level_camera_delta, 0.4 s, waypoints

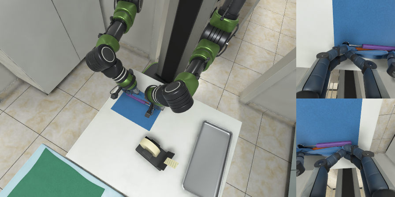R -38 631 353, 11 98 18, -87 1 48, 0, tips 0 -7 145, 12 4 147, -12 1 146. L 74 631 292, 9 98 19, -88 -1 48, 0, tips 0 7 145, 12 -5 147, -12 -1 145. Base. Camera 669, 6 89 45, 100 -7 0

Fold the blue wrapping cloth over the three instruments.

R499500500500500500500t500507497i500495498m500498499 L500501498500500500500t500493497i500506497m500502499 B500500500
